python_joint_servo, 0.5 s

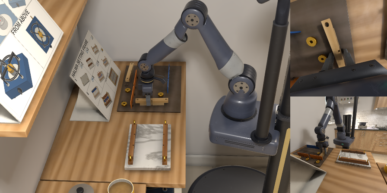R joints -4 42 94 -1 45 166, 494 26 884, 0 -1 -100, -31 95 -1, 34. Torso joints 521. Base. Camera -83 1519 2138, 29 -74 -61, -94 -34 -4
arm.servo_j([-0.063, 0.728, 1.636, -0.012, 0.780, 2.900])
arm.gripper.move(0.034)
torso.move(0.521)
base.move(0.000, 0.000, 0.000)

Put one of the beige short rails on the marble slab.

arm.servo_j([-0.063, 0.731, 1.638, -0.013, 0.774, 2.901])
arm.gripper.move(0.002)
